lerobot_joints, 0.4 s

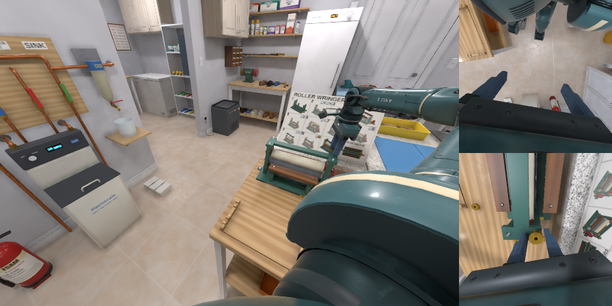R joints 34 110 -53 70 -68 80 -72, 238 -713 202, 0 1 -100, 59 -81 -1, 34. L joints 153 38 -101 113 -34 98 -106, 260 124 447, 0 0 -100, 0 100 0, 110. Torso joints 416. Base. Head -39 34. Camera 98 -55 542, 64 -51 -57, -62 -78 0
{"right_j1.pos": 33.7, "right_j2.pos": 110.2, "right_j3.pos": -52.9, "right_j4.pos": 70.3, "right_j5.pos": -67.7, "right_j6.pos": 80.2, "right_j7.pos": -72.0, "right_grip.pos": 31, "left_j1.pos": 153.3, "left_j2.pos": 38.1, "left_j3.pos": -101.4, "left_j4.pos": 113.4, "left_j5.pos": -33.7, "left_j6.pos": 97.7, "left_j7.pos": -105.9, "left_grip.pos": 100, "t1.pos": 416.2, "forward.pos": 0.0, "left.pos": 0.0, "turn_left.pos": 0.0, "pan.pos": -38.6, "tilt.pos": 34.5}

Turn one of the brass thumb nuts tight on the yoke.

{"right_j1.pos": 37.7, "right_j2.pos": 109.4, "right_j3.pos": -54.4, "right_j4.pos": 70.4, "right_j5.pos": -70.2, "right_j6.pos": 81.6, "right_j7.pos": -121.7, "right_grip.pos": 31, "left_j1.pos": 153.3, "left_j2.pos": 38.1, "left_j3.pos": -101.4, "left_j4.pos": 113.4, "left_j5.pos": -33.7, "left_j6.pos": 97.7, "left_j7.pos": -105.9, "left_grip.pos": 100, "t1.pos": 416.2, "forward.pos": 0.0, "left.pos": 0.0, "turn_left.pos": 0.0, "pan.pos": -38.6, "tilt.pos": 34.5}
